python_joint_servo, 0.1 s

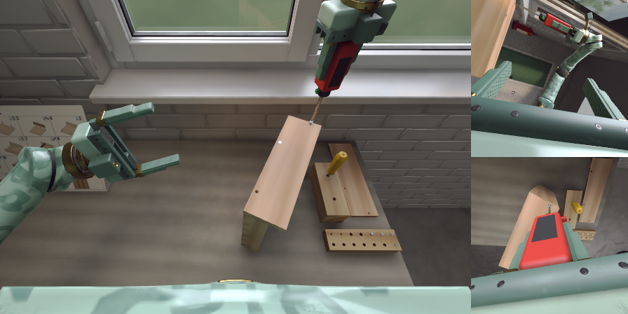R joints 114 35 -105 87 141 -107 -113, 505 -197 443, 0 0 -100, 28 -96 0, 42. L joints -1 48 -12 124 148 -49 32, 358 134 405, 25 -96 12, 14 16 98, 110. Torso joints 437. Base. Head 0 55. Camera 106 0 704, 57 0 -82, 0 -100 0
right.servo_j([1.997, 0.609, -1.836, 1.513, 2.469, -1.874, -1.972])
right.gripper.move(0.042)
left.servo_j([-0.011, 0.839, -0.206, 2.165, 2.576, -0.859, 0.563])
left.gripper.move(0.110)
torso.move(0.437)
base.move(0.000, 0.000, 0.000)
head.move(0.000, 0.960)

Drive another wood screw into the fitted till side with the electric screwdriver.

right.servo_j([1.977, 0.615, -1.835, 1.518, 2.449, -1.851, -1.976])
right.gripper.move(0.031)
left.servo_j([-0.003, 0.839, -0.210, 2.162, 2.575, -0.858, 0.566])
head.move(-0.002, 0.960)
